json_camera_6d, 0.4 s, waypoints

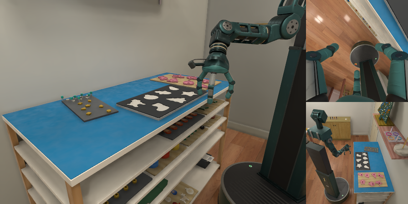R 230 -25 713, 0 94 34, 43 -31 85, 104, tips 0 -60 153, 52 30 153, -52 30 153. Base. Camera 1115, -1 -94 -34
{"arm": {"position": [0.230, -0.025, 0.713], "rotation": [-0.904, -0.143, 0.404, 0.428, -0.309, 0.849], "gripper": 0.104, "thumb": [0.000, -0.060, 0.153], "index": [0.052, 0.030, 0.153], "middle": [-0.052, 0.030, 0.153]}, "base": [0.000, 0.000, 0.000]}

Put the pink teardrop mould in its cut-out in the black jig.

{"arm": {"position": [0.230, -0.026, 0.714], "rotation": [-0.904, -0.142, 0.404, 0.428, -0.307, 0.850], "gripper": 0.104, "thumb": [0.000, -0.061, 0.153], "index": [0.053, 0.030, 0.153], "middle": [-0.053, 0.030, 0.153]}, "base": [-0.022, 0.000, 0.000]}
